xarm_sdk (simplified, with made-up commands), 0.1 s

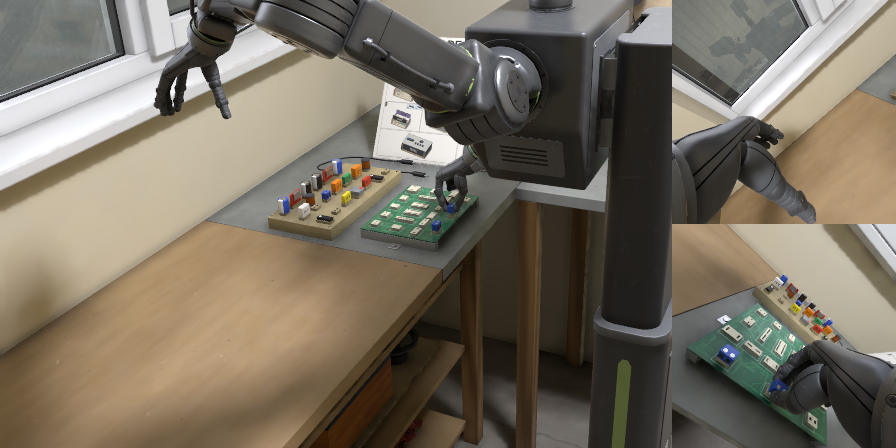R 327 -256 49, 1 1 -100, 100 -6 1, 9, tips 13 29 104, 20 50 106, 5 51 105, -8 35 47, -18 35 42. L 502 266 416, 0 0 -100, -100 0 0, 81, tips 13 10 103, 18 -89 104, 3 -90 105, -11 -90 102, -24 -88 86. Base. Camera -308 1170 796, 49 -75 -44, -86 -51 -9
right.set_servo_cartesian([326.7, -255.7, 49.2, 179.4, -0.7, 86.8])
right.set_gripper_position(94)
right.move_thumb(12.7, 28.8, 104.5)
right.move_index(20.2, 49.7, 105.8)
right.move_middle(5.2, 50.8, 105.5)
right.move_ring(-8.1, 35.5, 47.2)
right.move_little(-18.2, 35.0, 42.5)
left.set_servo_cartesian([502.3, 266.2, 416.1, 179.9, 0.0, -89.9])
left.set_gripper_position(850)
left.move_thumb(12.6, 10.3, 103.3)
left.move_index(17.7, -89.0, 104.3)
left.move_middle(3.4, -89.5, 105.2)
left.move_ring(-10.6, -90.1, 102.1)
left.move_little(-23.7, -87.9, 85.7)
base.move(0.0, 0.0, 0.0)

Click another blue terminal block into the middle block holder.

right.set_servo_cartesian([326.6, -255.5, 42.9, 179.8, -0.7, 86.4])
right.set_gripper_position(0)
right.move_thumb(13.5, 40.1, 101.5)
right.move_index(18.8, 43.9, 103.6)
right.move_middle(4.7, 46.3, 103.5)
right.move_ring(-8.2, 34.8, 47.9)
right.move_little(-17.9, 35.0, 42.4)
left.set_servo_cartesian([502.3, 266.2, 416.1, 179.9, -0.1, -89.9])
base.move(0.0, 0.1, 0.0)
